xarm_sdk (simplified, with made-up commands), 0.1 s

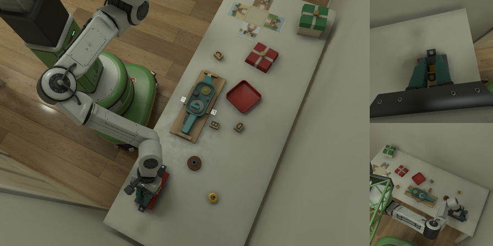R 474 -588 57, -13 -56 -82, -97 23 0, 21. Base. Camera 725 -641 1165, -14 31 -94, 97 22 -7
arm.set_servo_cartesian([474.1, -588.1, 57.2, -179.9, -35.0, -103.5])
arm.set_gripper_position(186)
base.move(0.0, 0.0, 0.0)

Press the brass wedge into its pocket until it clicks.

arm.set_servo_cartesian([474.1, -587.3, 56.9, -180.4, -35.2, -103.2])
arm.set_gripper_position(0)
